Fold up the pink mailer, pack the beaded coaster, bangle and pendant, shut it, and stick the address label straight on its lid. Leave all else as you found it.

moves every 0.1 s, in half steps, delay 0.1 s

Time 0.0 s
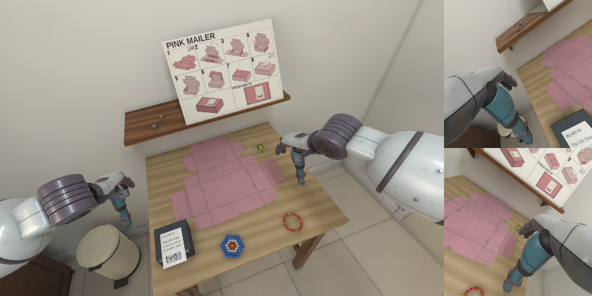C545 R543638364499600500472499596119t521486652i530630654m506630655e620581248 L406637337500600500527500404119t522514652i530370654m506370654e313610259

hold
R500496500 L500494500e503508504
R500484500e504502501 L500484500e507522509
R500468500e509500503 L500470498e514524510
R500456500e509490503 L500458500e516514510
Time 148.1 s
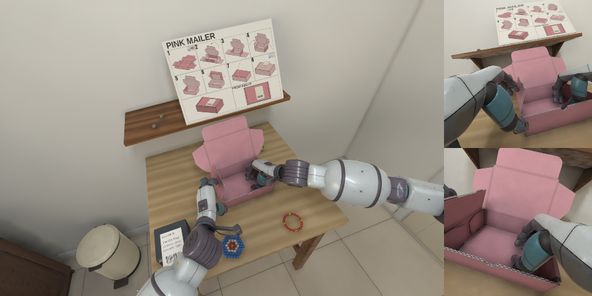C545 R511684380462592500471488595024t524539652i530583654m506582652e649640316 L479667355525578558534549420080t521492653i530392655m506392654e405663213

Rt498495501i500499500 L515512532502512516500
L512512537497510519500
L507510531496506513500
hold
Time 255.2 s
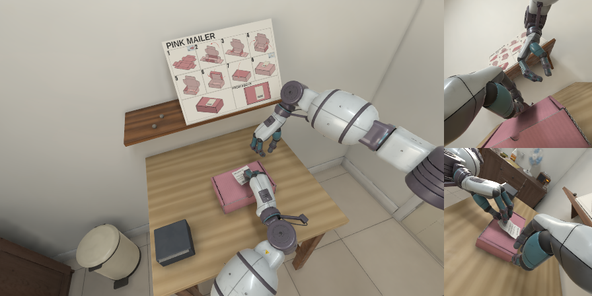C545 R528652396502600501405502470014t521541653i530575654m506575654e615603318 L511662367474560576519580443000t522450652i530434654m506435654e447670230

L496500499500504500500
L498500500500504500500
L498500500500506500500
L496500499500506500500
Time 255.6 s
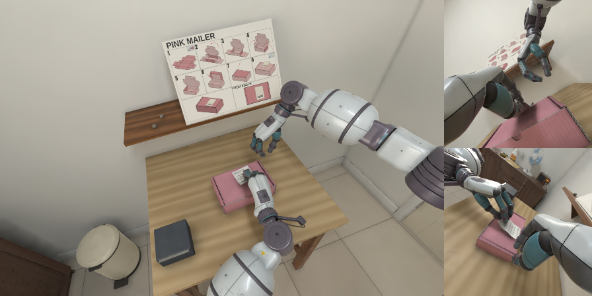C545 R528652396502600501405502470014t521541653i530575654m506575654e615603318 L510662367477560577517580442000t522450652i530434654m506435654e445669229

hold
hold
hold
R457510483504500485500m500501500 L500500500500502500500
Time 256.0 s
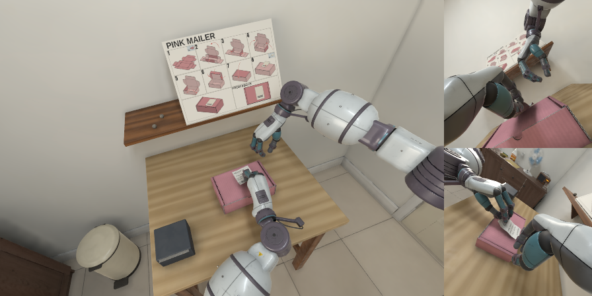C545 R528652396502600501405502470014t521541653i530575654m506575654e615603318 L510662367479560577516580442000t522450652i530434654m506435654e443669228

R415518463506500473500t500501500i500499500m500500501 L498500498500504500500
R402522459506498477500e436490506 L494500499500504500500t502495499m500502499
R420522468e454498501 L492500499500504500500
R437526475e464508500 L500500500500506500500
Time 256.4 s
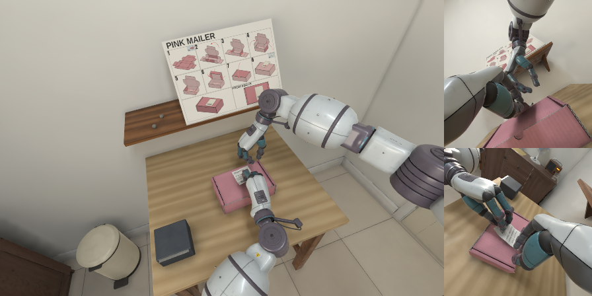C545 R513656390516599504406516470013t521541653i530575655m506575655e606602319 L509662367480560577514580442000t522450652i530434654m506435654e442668228

R448528478 L502500500
R465532483
R480532489
R493536493
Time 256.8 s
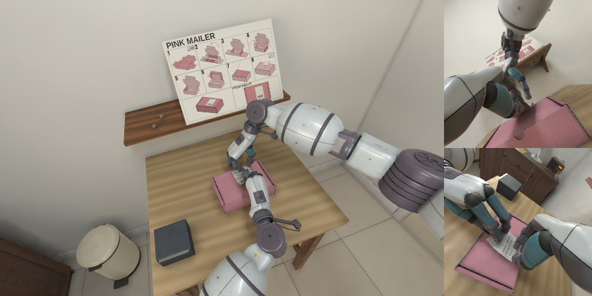C545 R504662386516599504406516470013t521541653i530574654m506575655e599604318 L509662367482560578513580441000t522450653i530434654m506435654e440668227

R499534496
R502522498
Rm500501500
R502508502i500501500
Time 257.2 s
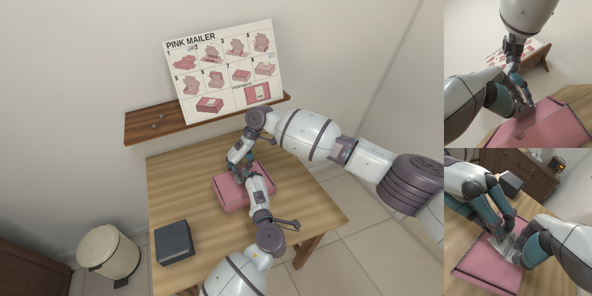C545 R503667385515599504406515470012t521541653i530574654m506574654e598608318 L509662367482560578513580441000t522450653i530435654m505434654e440667227

hold
R502508502
R502512502i500502501m500502501
R502518502
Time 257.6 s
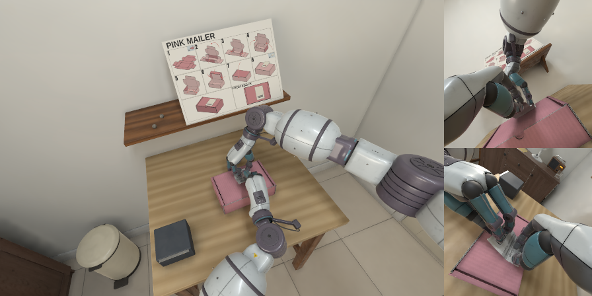C545 R503667385515599504406515470012t521541653i530573654m506574654e598608317 L509662367482560578513580441000t522450653i530435654m505434654e440667227

R502524502i500503501m500503501 Lt502493498m501503498
R504530501 Lt502491497i499505498m501504498
R507534503i501506502m500504502 Lt502490497
R507536503m500505503 Li499506498
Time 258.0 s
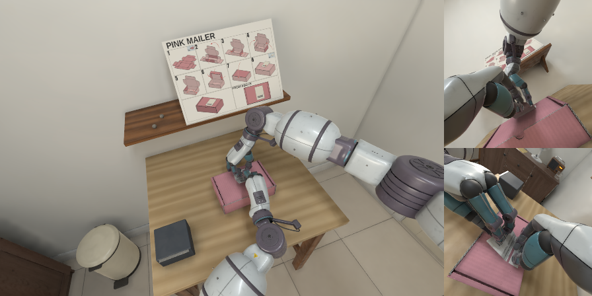C545 R502667384514599504406514470010t521541653i530571653m506572653e598609317 L509662366482560578513580441000t522451653i530435654m506434654e440667227

R507540505i501508503m500506503
R509542505i501509503m500507503
R509544505i500511504m500508504 Li500505498
Ri500512504m500509504
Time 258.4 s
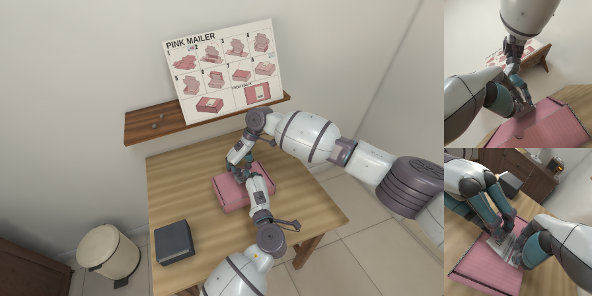C545 R502668384513599504406514470009t521541653i530570653m506571653e598609317 L509662366482560578513580441000t522451653i529435654m506434654e440668227

Ri500513504
Ri500515505m499510505
Ri500516505m499511505
R509546505i500517505m499512505
Ri500517505 L499506506
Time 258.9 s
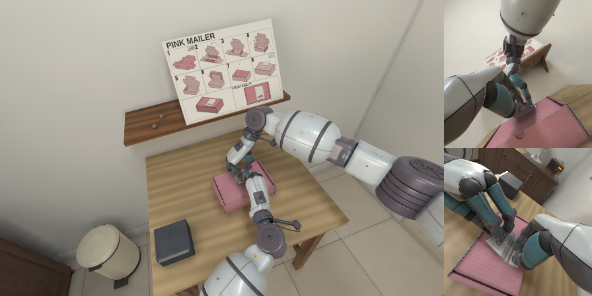C545 R502667384513599504406514470009t521541653i530570653m506572653e598609317 L509662366482560578513580441000t522451653i530435654m506434654e440668227

Ri501518505m499512505
Ri501519505
Rm500512505
Ri501520504 L499508506
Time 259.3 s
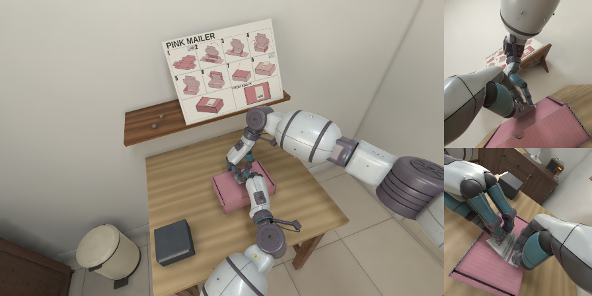C545 R503667384513599504406514470010t521541653i530571654m506574654e598609317 L509662366482560578513580442000t522450653i530435654m506434654e441668227

Ri501521504
Ri501521504m499512505
Ri501522504 L497506509
Ri501523504 Lt501490497
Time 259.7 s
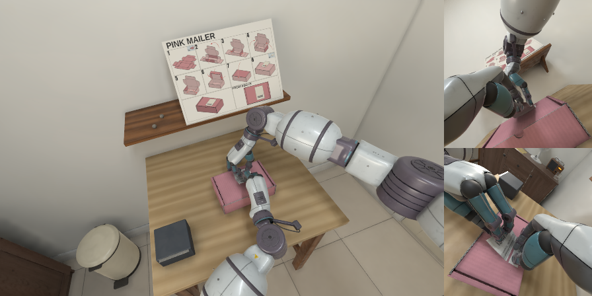C545 R503667384513599505406514470011t521542653i530571654m506574654e598609317 L509662366482560578513580442000t522450653i530435654m506434654e441668227

Lt501495498i500502499m500502499
Ri501523504 Lt500501500i500499500m500499500
Ri501524504
Lt500501500i500499500m500499500
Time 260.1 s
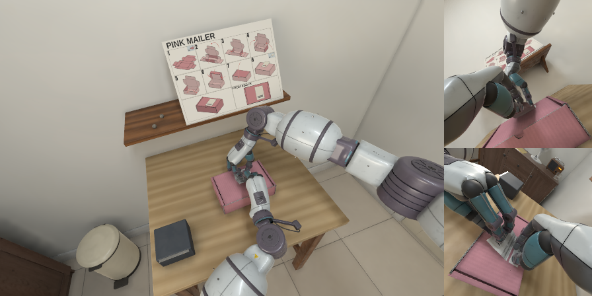C545 R503667384513599505406514470012t521541653i530572654m506575654e598609317 L509662366482560578513580442000t522451653i530434654m506433654e441668227

Ri501525504 Lt500501500i500499500m500499500
Lt500502500i500498500m500498500
Ri501525504 Lt500506500i500495500m500494500
Ri501526504 Lt500511500i500491501m500491500
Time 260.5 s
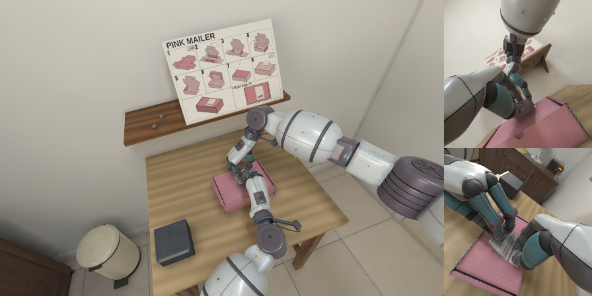C545 R503667385513599505406514470012t521541653i530573654m506575654e598609317 L509662366482560578513580442000t522453653i530433654m506432654e441668227

Lt500515500i500488501m500489500
Lt500515499i500489500m500490500
Ri501527504 Lt500512499i500493500
Lt499507499
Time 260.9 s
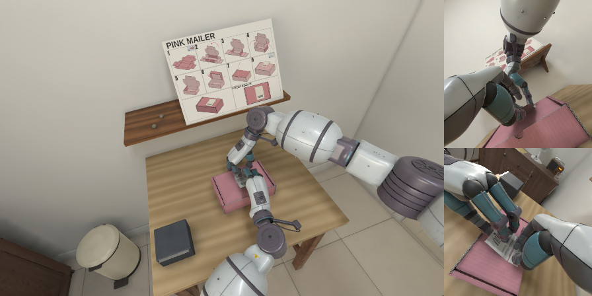C545 R503667385513599505406514470012t521541653i530573654m506576654e598609317 L509662366482560578513580442029t522469653i530420654m506419654e441668227

hold
R502550502499502494500m499510505 Lt499500500
Ri501528503 Lt499498500
Lt499496501
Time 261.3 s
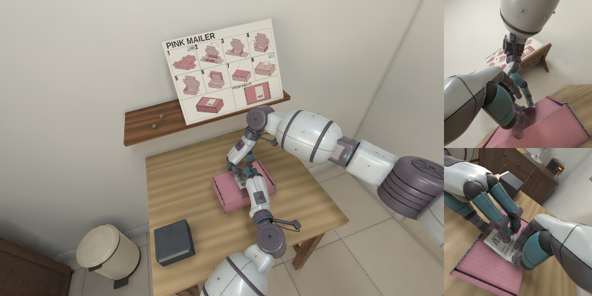C545 R503667384513599505406514470013t521541653i530573654m506576654e598609317 L509662367482560578513580442035t521474652i530418655m506418654e441668227

Lt500496501
Ri501526504 Lt500496501
R501550504t500503499i500507502m500502501 Lt500496500
Rt501507498i500499500m500498500 Lt500496500
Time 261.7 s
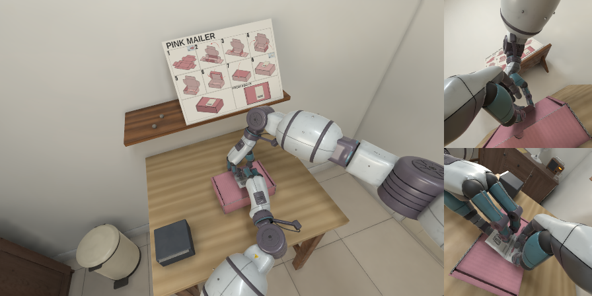C545 R503667384513599505406514470014t521541653i530576654m506576654e599609317 L509662366482560578513580442031t521469653i530418655m506418654e441668227

Rt501511497i500496499m500497499
Rt501510497i500497500m500499500 Lt500498500
R511544506
R515546508 Lt498500500
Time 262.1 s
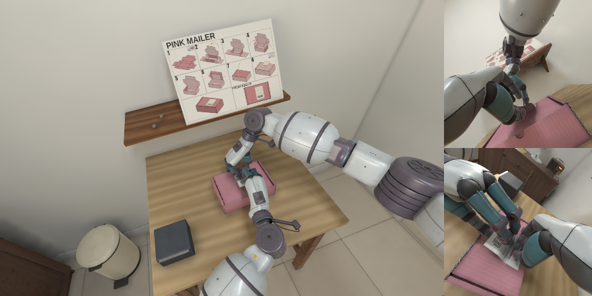C545 R501668384513599504406514470000t522552650i530568651m506568651e597609317 L509662366482560578513580442027t523465653i530418655m506418654e441668227

R515546508t499489503i500506504m500508504
R515548508i500508504m500510504 Lt498501500
R515550508i500510505m500511505
R515552508i500511505m500511505 L502510510
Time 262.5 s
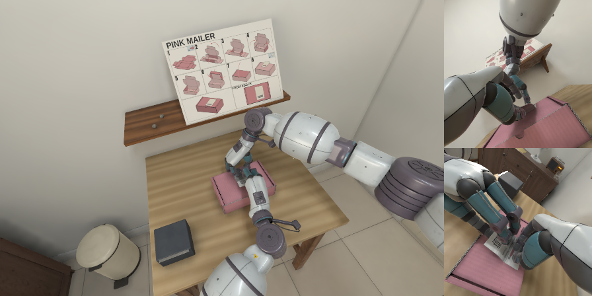C545 R501668384513599504406514470006t521543653i530569651m506570652e597609317 L509662366482560578513580442027t522465653i530418655m506418654e441668227

Ri500512506m500511506 L502512512
Ri500513505m499511505 L502512512t499501500
Ri500514505m499512505 L500510510t500501500
Ri500515504 Lt501500500
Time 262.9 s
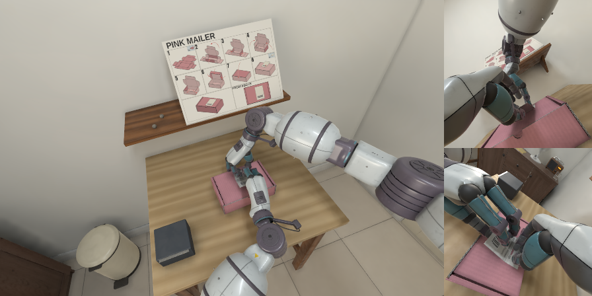C545 R502667384513599504405514471009t521541653i529570654m506572653e597609317 L509662367482560578513580442028t520466653i530418655m506418654e441668227

R511554506i501516504m499512505 Lt501500500
R511554506i501517504 L499508508
Ri501517504m499512505 L499506506
R509552507i501518504 L500502502
